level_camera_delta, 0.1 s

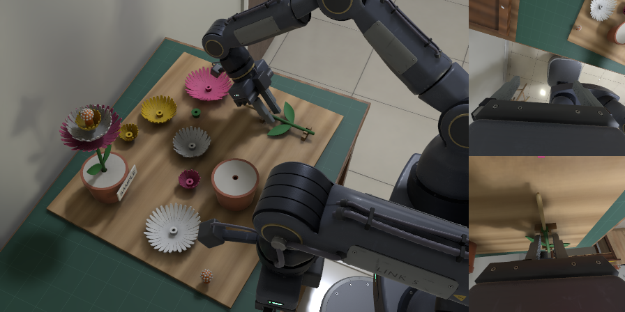R 91 1053 903, 54 79 -30, 49 0 87, 24. L 60 722 306, 0 100 0, 23 0 97, 110. Base. Camera 1087, 0 80 59, 100 0 0

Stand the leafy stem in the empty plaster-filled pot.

R503504498500500500500 L500500500 B500500500
